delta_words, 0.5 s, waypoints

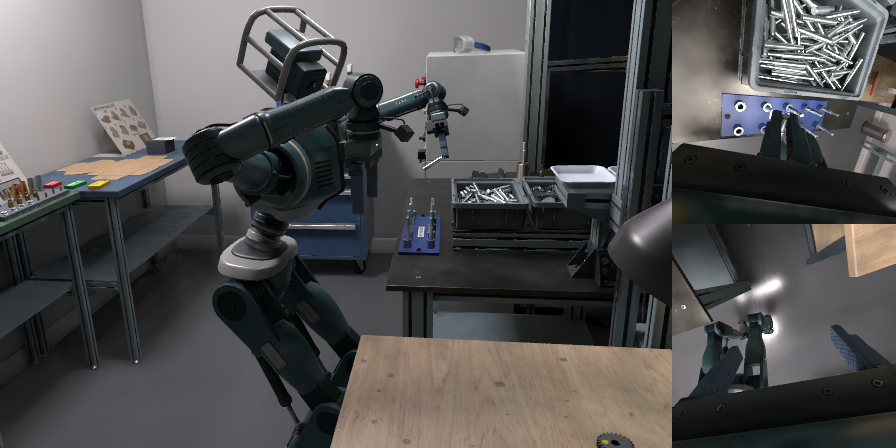R 45 312 1135, 0 100 0, -27 0 -96, 110. L 330 381 1886, 10 88 -46, -22 -43 -88, 8. Base. Camera 1410, -1 30 95, 100 4 0

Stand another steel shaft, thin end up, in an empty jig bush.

R right 0 L left 28 down 57 away 10 tipnear 10 cw 32 tipright 39 close 8 B500500500
